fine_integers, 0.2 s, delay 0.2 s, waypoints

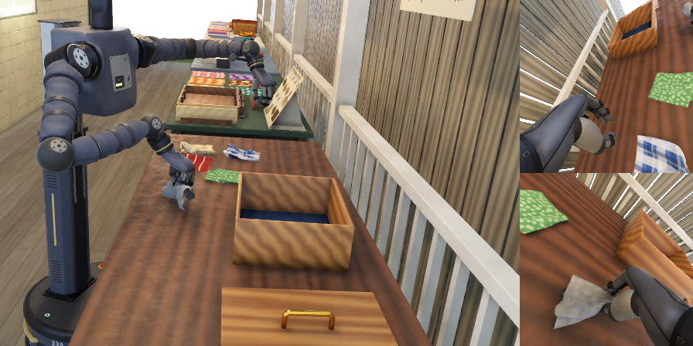R 411 -149 53, -5 -1 -100, 97 24 -5, 0, tips 14 37 125, 25 49 125, 7 50 126, -10 43 56, -22 42 51. L 505 401 240, -1 0 -100, -82 58 1, 21, tips 16 -29 124, 23 -65 125, 7 -65 125, -10 -40 66, -21 -39 60. Base. Camera 1040 -1629 686, -23 91 -33, 96 27 8
41059,-14943,5307,-19178,-24448,607,0,1376,3717,12454,2481,4865,12523,676,5021,12569,-1039,4287,5589,-2185,4172,5061,50456,40063,24018,14427,-27836,-47,2090,1551,-2887,12393,2328,-6470,12525,656,-6484,12533,-958,-3988,6571,-2096,-3863,5976,0,0,0

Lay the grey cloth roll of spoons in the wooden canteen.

41351,-15137,6205,-19396,-23733,4,0,1682,5624,11726,2063,3878,12140,529,4087,12037,-1059,4317,5576,-2114,4091,5122,50333,40179,24050,14260,-27929,-83,2109,1547,-2886,12392,2326,-6476,12523,554,-6602,12537,-962,-3993,6568,-2118,-3907,5940,17,0,5
